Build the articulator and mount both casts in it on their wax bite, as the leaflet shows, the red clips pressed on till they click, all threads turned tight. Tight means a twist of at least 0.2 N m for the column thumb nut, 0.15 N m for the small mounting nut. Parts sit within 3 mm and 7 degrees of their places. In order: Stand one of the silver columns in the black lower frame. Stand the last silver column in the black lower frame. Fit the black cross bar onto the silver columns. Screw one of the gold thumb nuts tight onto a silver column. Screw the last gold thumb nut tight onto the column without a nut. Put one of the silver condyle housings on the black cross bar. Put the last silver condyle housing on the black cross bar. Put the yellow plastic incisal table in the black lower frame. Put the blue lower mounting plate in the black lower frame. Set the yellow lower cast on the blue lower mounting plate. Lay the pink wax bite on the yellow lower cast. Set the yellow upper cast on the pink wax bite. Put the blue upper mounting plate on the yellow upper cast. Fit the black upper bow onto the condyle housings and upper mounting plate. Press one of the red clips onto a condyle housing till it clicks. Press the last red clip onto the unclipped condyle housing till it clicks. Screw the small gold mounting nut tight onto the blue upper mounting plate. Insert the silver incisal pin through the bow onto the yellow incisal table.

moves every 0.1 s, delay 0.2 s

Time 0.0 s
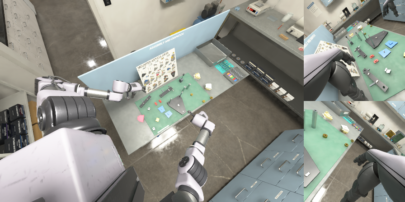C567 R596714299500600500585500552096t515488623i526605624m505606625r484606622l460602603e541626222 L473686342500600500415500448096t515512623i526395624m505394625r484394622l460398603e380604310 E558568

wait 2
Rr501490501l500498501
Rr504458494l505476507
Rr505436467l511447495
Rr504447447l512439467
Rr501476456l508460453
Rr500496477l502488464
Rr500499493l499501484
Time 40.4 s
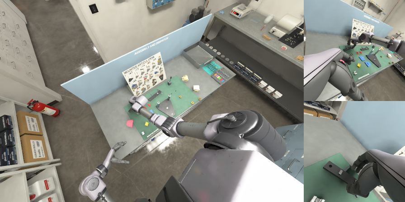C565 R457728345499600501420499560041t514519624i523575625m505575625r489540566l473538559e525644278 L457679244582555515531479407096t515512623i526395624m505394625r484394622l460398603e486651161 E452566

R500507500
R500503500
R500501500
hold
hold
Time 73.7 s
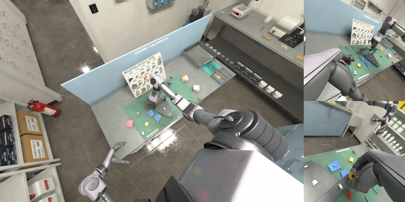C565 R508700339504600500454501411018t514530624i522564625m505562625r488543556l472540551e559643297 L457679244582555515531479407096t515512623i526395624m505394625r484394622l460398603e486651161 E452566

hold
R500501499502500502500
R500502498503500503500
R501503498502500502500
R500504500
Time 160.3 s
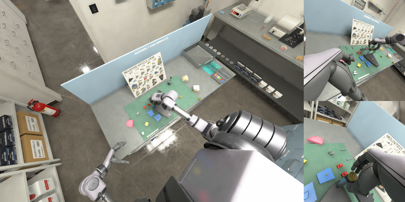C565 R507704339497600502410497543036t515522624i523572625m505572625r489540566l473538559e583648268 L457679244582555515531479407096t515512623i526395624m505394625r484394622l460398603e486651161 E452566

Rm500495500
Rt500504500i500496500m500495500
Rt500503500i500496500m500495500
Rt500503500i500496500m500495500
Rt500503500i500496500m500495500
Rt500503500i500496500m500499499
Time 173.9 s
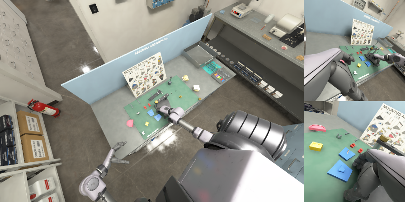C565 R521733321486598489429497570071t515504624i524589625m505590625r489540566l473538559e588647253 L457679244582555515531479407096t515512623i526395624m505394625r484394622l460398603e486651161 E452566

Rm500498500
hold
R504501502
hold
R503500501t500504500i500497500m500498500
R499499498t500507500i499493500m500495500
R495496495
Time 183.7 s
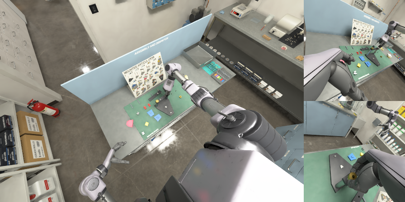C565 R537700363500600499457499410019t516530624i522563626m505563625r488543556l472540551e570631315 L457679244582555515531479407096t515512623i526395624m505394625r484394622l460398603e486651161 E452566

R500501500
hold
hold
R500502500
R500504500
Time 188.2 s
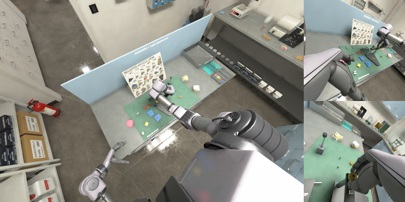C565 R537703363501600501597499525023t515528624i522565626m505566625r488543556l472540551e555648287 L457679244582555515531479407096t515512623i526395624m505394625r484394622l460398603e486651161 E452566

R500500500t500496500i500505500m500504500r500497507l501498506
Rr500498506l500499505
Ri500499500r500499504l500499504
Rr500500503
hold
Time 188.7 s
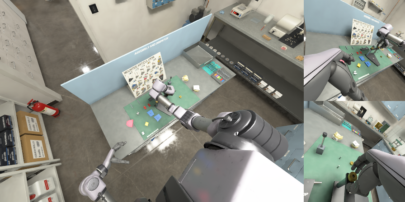C565 R537703363501600501597499525037t515521624i523573626m505572625r489540562l473538556e555648287 L457679244582555515531479407096t515512623i526395624m505394625r484394622l460398603e486651161 E452566

R500500500500498500500
R500500500500490500500
R500500500500479500500
R500500499500463500500
R500499498500449500500
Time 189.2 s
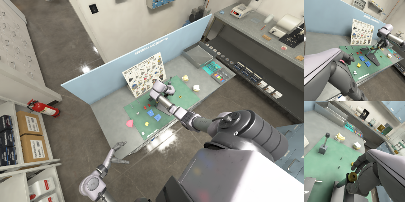C565 R537703363501600501595499530036t515521624i523572626m505572625r489540566l473537559e556648286 L457679244582555515531479407096t515512623i526395624m505394625r484394622l460398603e486651161 E452566

R500499497500443500500
R500499499501442500500
R500499500501441500500
R502499499501441501500
R501499500500442502500
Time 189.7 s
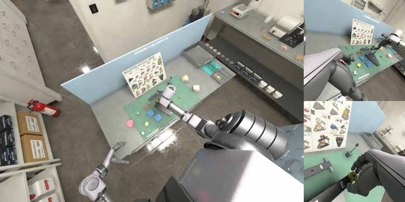C565 R536703363501600501530499595036t515521624i523572626m505572625r489540566l473537559e576649274 L457679244582555515531479407096t515512623i526395624m505394625r484394622l460398603e486651161 E452566

R502499501500443502500
R501498502500447502500
R501498502500449501500
R500497501500452501500
R499497501500452501500
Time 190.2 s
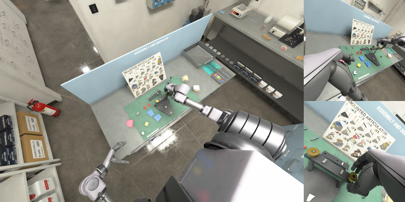C565 R537703363499600501436499577036t515521624i523572626m505572625r489540566l473537559e603636282 L457679244582555515531479407096t515512623i526395624m505394625r484394622l460398603e486651161 E452566

R499497501499452501500
R499498500499452501500
R499498500499450501500
R500499500498447501500
R500499500498444501500
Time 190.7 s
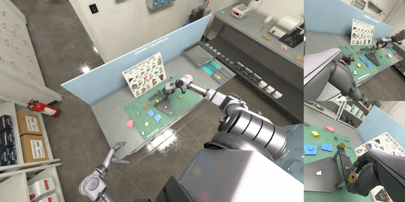C565 R537702362499600501400499501036t515521624i523572626m505572625r489540566l473537559e605625300 L457679244582555515531479407096t515512623i526395624m505394625r484394622l460398603e486651161 E452566

R500499500498441501500
R499499500498442500500
R499500501498454499500
R500500501498469499500
R502500501499484499500
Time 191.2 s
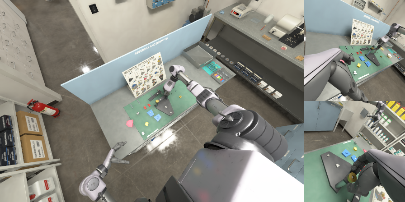C565 R537702363497600499437497423036t515521624i523572626m505572625r489540566l473537559e577630313 L457679244582555515531479407096t515512623i526395624m505394625r484394622l460398603e486651161 E452566

R501500500499494499500
hold
hold
Rt500501500i500498500m500498500
Rt500504500i499494500m500495500
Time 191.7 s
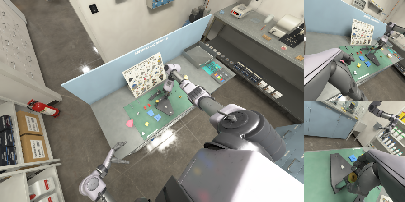C565 R537703363498600496462496408036t515521624i523572626m505572625r489540566l473537559e565630317 L457679244582555515531479407096t515512623i526395624m505394625r484394622l460398603e486651161 E452566

Rt500508500i499491500m500492500
Rt500510500i499494500m500495500
Rt500504500i499494500m500495500
Rt501500500i500498500m500499500
Rt501506498i500496498m500497498r500500499l500500499
Rt501513496i499493497m500495497r500500497l500500497
Rt501516495i499492497m500493497
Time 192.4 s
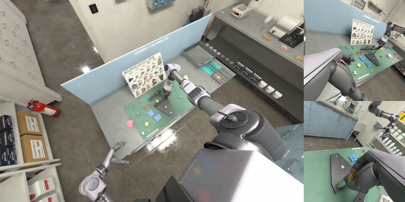C565 R537702363498600496462496408022t515527625i522564626m505564626r489540566l473537559e565630317 L457679244582555515531479407096t515512623i526395624m505394625r484394622l460398603e486651161 E452566

Rr500500497
Rt502515496i499492498m500493498r500500497l500500498
Rl500500498
Rr500500497l500500498
R500500500500507500500r500501497l500501498
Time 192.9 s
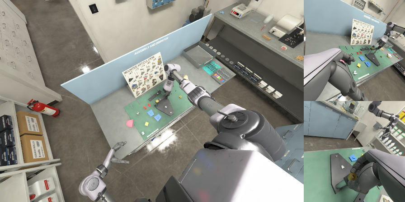C565 R537703363498600496461496408019t515529624i522563625m505563625r489540561l473537556e565630317 L457679244582555515531479407096t515512623i526395624m505394625r484394622l460398603e486651161 E452566

R500500499500518500500
R500500498501534500500t501515496r500501497l500501498
R499500497501548500500
R499499497500555500500
R499499498500557501500r500501499l500501499
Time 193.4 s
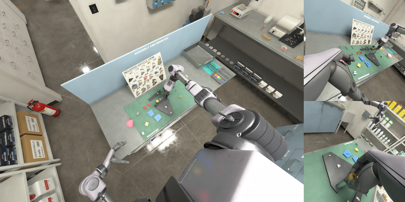C565 R537703363498600498433497426019t515529624i522562625m505563625r488541557l473538553e575630314 L457679244582555515531479407096t515512623i526395624m505394625r484394622l460398603e486651161 E452566

R498499499500555502500
R498498499501553502500
R497498500501549501500
R498498500501548501500
R499498501501546501500
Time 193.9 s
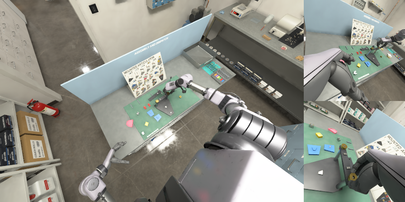C565 R537702362498600500400498504019t513529624i522561625m505563625r488542556l472539552e604625302 L457679244582555515531479407096t515512623i526395624m505394625r484394622l460398603e486651161 E452566

R499499501502548501500
R500500501502548501500
R500500501502551500500
R501500500501555499500
R500500500501557499500
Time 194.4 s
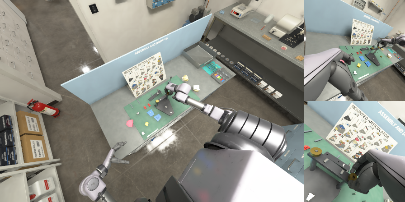C565 R537702362498600502437497578019t514529624i522562625m505563625r488542556l472539552e605635283 L457679244582555515531479407096t515512623i526395624m505394625r484394622l460398603e486651161 E452566

R499501499501558499500
R499501499501559499500
R499500499500558498500t504514496m500491497r500501500l500501499
R499500499500558498500
R499501499500559499500
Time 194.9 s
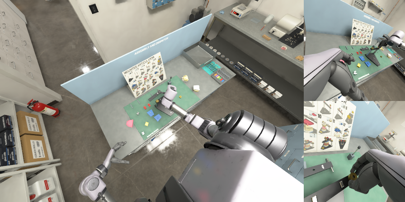C565 R537703363500600504540497592019t514530624i522563625m505564625r488542556l472539552e580649273 L457679244582555515531479407096t515512623i526395624m505394625r484394622l460398603e486651161 E452566

R500501499500548499500
R500501499499534499500
R499501499499518499500
R499501499499508499500
Rt501514496
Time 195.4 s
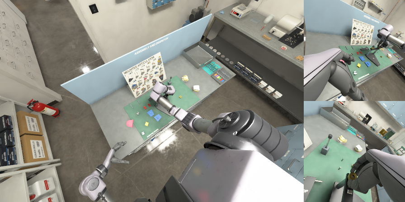C565 R537703363503600502594497534019t516530624i522563625m505563625r488543556l472540551e557649284 L457679244582555515531479407096t515512623i526395624m505394625r484394622l460398603e486651161 E452566

hold
Rt500512497m500492497
Rt500506499i500496499m500497499
Rt501500500i500501500m500500501
Rt501500500m500501500
Rt500499500i500501500
Rt500499500m500500499
R500501499t500498500i500501500m500501500
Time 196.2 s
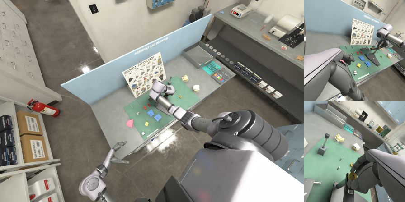C565 R537703363504600502595496530021t516529624i522565626m505565626r488543556l472540551e555648286 L457679244582555515531479407096t515512623i526395624m505394625r484394622l460398603e486651161 E452566

Rt500494500i501506500m500506500r500499501l500499501
Rt500493500i501508499m500508499r500499505l500499504
Rt499495500m500506499r500499505l501497505
Ri500502500m500502500r500499505l501498506
Rr500499505
Rr500499504l500500503
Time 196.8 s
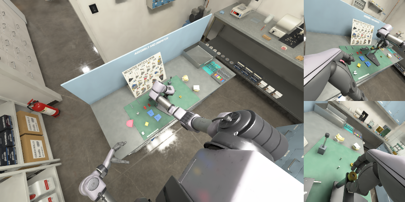C565 R537703363504600501595496530036t516522624i523573625m505573625r488542560l473539554e555648286 L457679244582555515531479407096t515512623i526395624m505394625r484394622l460398603e486651161 E452566

Rr500499504l500500502
Rr500499502
R500500500500494500500
R500500500500485500500
R500500498500469500500
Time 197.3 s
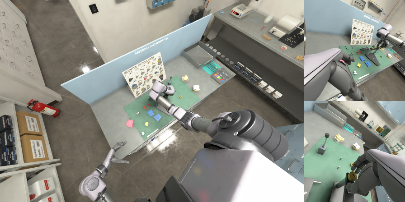C565 R537703363504600501595496530036t515522624i523572625m505573625r489541565l473537559e555648286 L457679244582555515531479407096t515512623i526395624m505394625r484394622l460398603e486651161 E452566

R500499498500454500500
R501499498500445500500
R500499498500442500500
R500499498500442501500
R501499499500442501500
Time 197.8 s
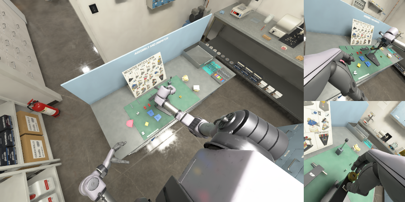C565 R537703363503600503560496580035t515522624i523572625m505573625r489540566l473537559e569650275 L457679244582555515531479407096t515512623i526395624m505394625r484394622l460398603e486651161 E452566

R502499500500441501500
R502499501500440501500
R501498502500446502500
R500498502500451502500
R499498501499454501500
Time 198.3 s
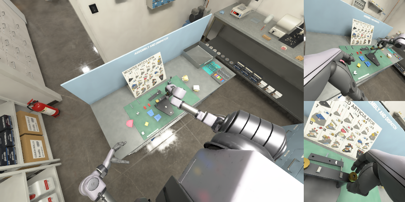C565 R537703362500600503461497592036t515522624i523572625m505572625r489540566l473537559e599640277 L457679244582555515531479407096t515512623i526395624m505394625r484394622l460398603e486651161 E452566

R499498501499455501500
R498497501499455501500
R499497500499454500500
R499498500499450500500
R500499500498446501500
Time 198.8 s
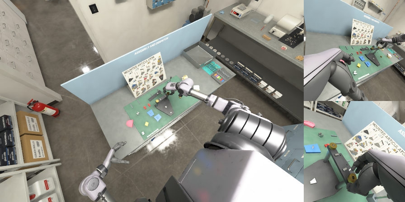C565 R537702363498600502409497541036t515522624i523572625m505572625r489540566l473537559e608626295 L457679244582555515531479407096t515512623i526395624m505394625r484394622l460398603e486651161 E452566

R500500500498443501500
R500500500498443500500
R499500500499442500500
R499499500498447500500
R499499501498460499500
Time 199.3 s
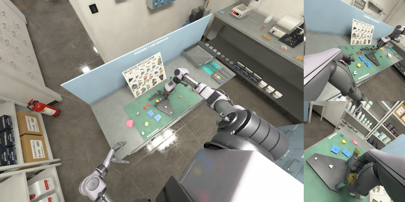C565 R537702362497600500413497451036t515522624i523572625m505572625r489540566l473537559e587629310 L457679244582555515531479407096t515512623i526395624m505394625r484394622l460398603e486651161 E452566

R500500501499475498500
R501501501499488498500
hold
R500499500
hold
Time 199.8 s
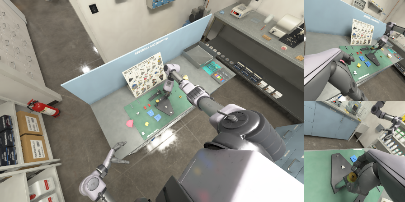C565 R537703363498600497466496406036t515522624i523572625m505572625r489540566l473537559e563630317 L457679244582555515531479407096t515512623i526395624m505394625r484394622l460398603e486651161 E452566

hold
Rt500502500i500497500m500497500
Rt500506500i499494500m500493500
Rt500509500i499491500m500490500
Rt500504500i499495500m500495500
Rt500499500i499494500m500495500
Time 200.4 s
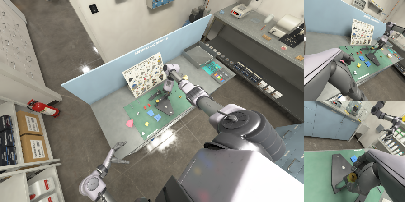C565 R538703363499600496467496406034t515523624i523571625m505571625r489540566l473537559e563630317 L457679244582555515531479407096t515512623i526395624m505394625r484394622l460398603e486651161 E452566

Rt500503499i500499499m500499499
Rt501509498i500497499m500497498r500500497l500501498
Rt501513497i500496498m500496498l500500497
Rr500500497
Rt501513497i500494498m500495498r500500497l500500498
Rm500495498r500500497l500500498
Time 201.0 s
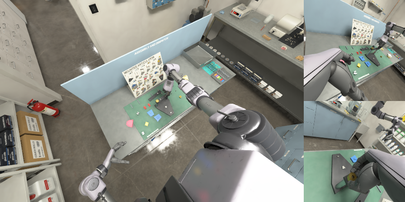C565 R538703363499600496467496406021t515528624i522564625m505563625r489540565l473538558e563630317 L457679244582555515531479407096t515512623i526395624m505394625r484394622l460398603e486651161 E452566

Rt502513497l500500498
R500500499500503500500r500500497l500500498
R500501499500511500500l500501498
R500501499501523500500t502514496i499493498m500494498r500501497l500501498
R499500498501540500500t502516495l500501498
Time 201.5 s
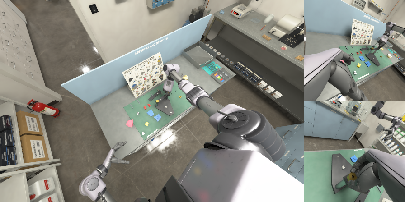C565 R538703363499600496465496406019t514528624i522563625m505562624r489540560l473538554e563630317 L457679244582555515531479407096t515512623i526395624m505394625r484394622l460398603e486651161 E452566

R499499497500552501500t502517495i499492498m500494498r500501498
R499499497500558502500r500501499l500501499
R498500498500557501500t503517495r500501499l500501499
R498499498500556501500
R497498498500553502500
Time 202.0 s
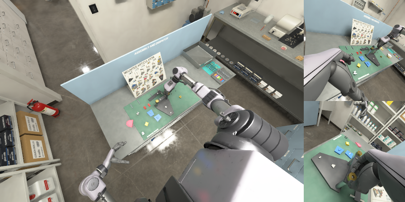C565 R537703363498600498418498442019t514529624i522563625m505562625r488541557l473539552e589629309 L457679244582555515531479407096t515512623i526395624m505394625r484394622l460398603e486651161 E452566

R497498499501549502500
R497499500501547502500
R498500501501546501500
R498500501502547501500
R499500501502548500500
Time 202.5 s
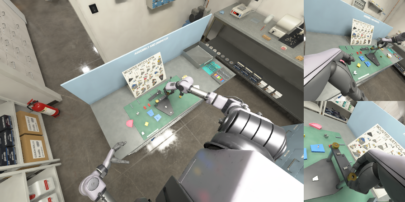C565 R537702363498600500408498540019t514528624i522563625m505561625r488542556l472540551e608627295 L457679244582555515531479407096t515512623i526395624m505394625r484394622l460398603e486651161 E452566

R499500500502552500500
R499501500502555500500
R499501500501557500500
R498500500501558499500
R498500499501557499500
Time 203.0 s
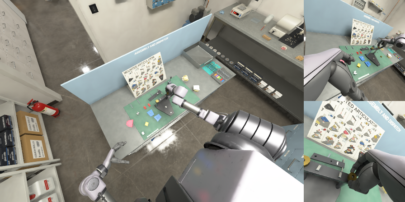C565 R537703363499600503473497596019t514529624i522563625m505562625r488542556l472540551e597641276 L457679244582555515531479407096t515512623i526395624m505394625r484394622l460398603e486651161 E452566

R498500500501558499500
R499500500500558499500t504515496m500492497r500501500l500501500
R499500501499555498500
R500501501499542498500
R500501501500528499500
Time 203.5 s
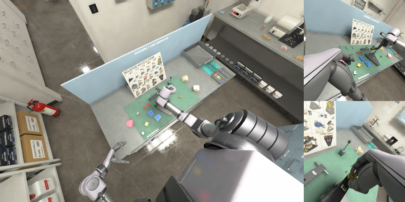C565 R537703363501600503569497573019t514530624i522564625m505562625r488542556l472540551e568650277 L457679244582555515531479407096t515512623i526395624m505394625r484394622l460398603e486651161 E452566

R500501500500514499500
hold
hold
R500501501t502511497i499494498m500496498
Rt500503499i500498499m500499499
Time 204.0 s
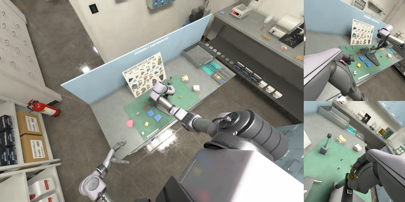C565 R537703363504600502593496536019t515529624i522563625m505561625r488543556l472541551e556649284 L457679244582555515531479407096t515512623i526395624m505394625r484394622l460398603e486651161 E452566

Rt500499500i500501500m500501500
hold
Rt500499500i500501500m500501500
Ri500501500m500501500
Rt500497500i500504500m500504500
Rt500493500i501507500m500509500r500499503l500499503
Rr500498506l500499504
Rt500497500r500497507l500499504
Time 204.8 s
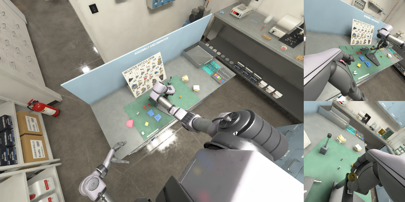C565 R537703363504600501593496536026t515526624i522567625m505565625r488543556l472541551e556648285 L457679244582555515531479407096t515512623i526395624m505394625r484394622l460398603e486651161 E452566

Rr500498506l500499504
Rr500499504l500499504
R500500500500498500500l500499503
R500500500500490500500r500500502l500499502
R500499499500480500500
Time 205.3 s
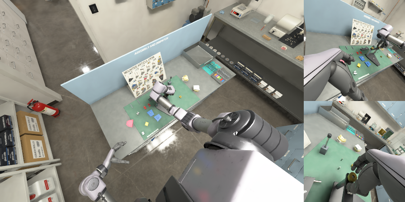C565 R537703363504600501593496536036t515521624i523572625m505572625r489540565l473539558e556648285 L457679244582555515531479407096t515512623i526395624m505394625r484394622l460398603e486651161 E452566

R500499498500463500500l500499501
R500499498500450500500
R501500497500444500500
R500499498500442501500
R500499499500441501500
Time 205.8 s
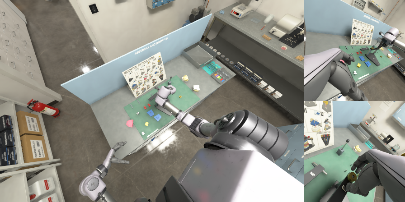C565 R537703363503600503558496581036t515521624i523572625m505572625r489540566l473537559e568650276 L457679244582555515531479407096t515512623i526395624m505394625r484394622l460398603e486651161 E452566

R501499500500442501500
R502499501500441501500
R502498502499443502500
R501498502499447502500
R500498501500452501500
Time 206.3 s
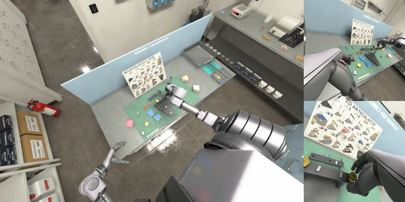C565 R537703363500600504468497595036t515521624i523572625m505572625r489540566l473537560e597641276 L457679244582555515531479407096t515512623i526395624m505394625r484394622l460398603e486651161 E452566

R499498500499456501500
R498498500499456501500
R498497501499454501500
R499498500499451500500
R500499500498447500500
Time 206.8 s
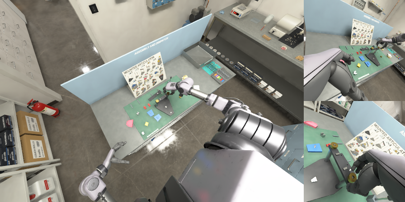C565 R537702363498600502405497530036t515521624i523572625m505572625r489540566l473537560e608627295 L457679244582555515531479407096t515512623i526395624m505394625r484394622l460398603e486651161 E452566

R500499500498444501500
R499499499498442501500
R500499499499442500500
R499499500499442499500
R499499501498453499500
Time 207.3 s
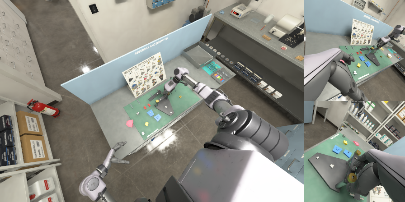C565 R538702363497600500415497447036t515521624i523572625m505572625r489540566l473537560e589629310 L457679244582555515531479407096t515512623i526395624m505394625r484394622l460398603e486651161 E452566

R499500501498467498500
R501501501499482498500
hold
R500500500499499499500
hold
